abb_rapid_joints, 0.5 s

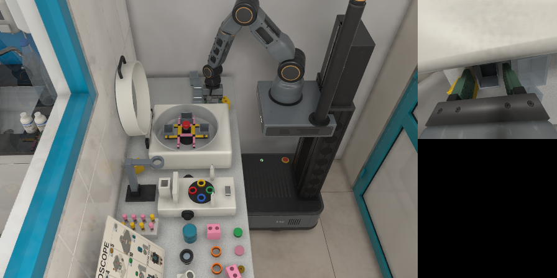R joints 14 37 127 30 23 -133, 396 -43 54, -1 20 -98, 100 1 0, 56. Torso joints 557. Base. Camera 419 1228 1228, 0 -67 -75, -100 1 0
MoveAbsJ [13.6,36.7,126.6,30.4,22.8,-133.1], vmax, fine, tool0;
g_MoveTo 56.4;
Set_torso [556.8];
Set_base [0.0,0.0,0.0];

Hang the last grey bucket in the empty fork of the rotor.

MoveAbsJ [13.6,37.6,126.3,31.4,22.2,-134.1], vmax, fine, tool0;
g_MoveTo 33.3;
